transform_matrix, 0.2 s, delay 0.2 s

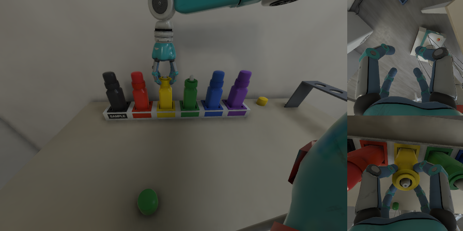R 517 -301 166, 2 1 -100, -97 -24 -2, 45, tips 0 -27 123, 29 0 122, 0 31 122, -29 0 122. L 279 439 249, -3 0 -100, 86 -51 -2, 54, tips 0 34 123, 34 0 123, 0 -33 123, -34 0 123. Base. Head -38 38. Camera 144 -53 336, 62 -49 -62, -62 -79 0
right matrix: 0.245 -0.969 0.022 0.517 -0.970 -0.245 0.012 -0.301 -0.007 -0.024 -1.000 0.166; gripper: 0.045; thumb: 0.000 -0.027 0.123; index: 0.029 0.000 0.122; middle: 0.000 0.031 0.122; ring: -0.029 0.000 0.122
left matrix: 0.506 0.862 -0.027 0.279 0.862 -0.506 -0.001 0.439 -0.014 -0.023 -1.000 0.249; gripper: 0.054; thumb: 0.000 0.034 0.123; index: 0.034 0.000 0.123; middle: 0.000 -0.033 0.123; ring: -0.034 0.000 0.123
base: 0.000 0.000 0.000
head: -0.664 0.664

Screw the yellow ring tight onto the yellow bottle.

right matrix: -0.229 -0.973 0.018 0.518 -0.973 0.229 0.008 -0.301 -0.012 -0.016 -1.000 0.162; gripper: 0.030; thumb: 0.000 0.003 0.105; index: -0.015 0.005 0.091; middle: 0.000 -0.015 0.089; ring: 0.014 0.005 0.091
left matrix: 0.506 0.862 -0.027 0.279 0.862 -0.506 -0.001 0.439 -0.015 -0.023 -1.000 0.249; thumb: 0.000 0.035 0.123
head: -0.662 0.664
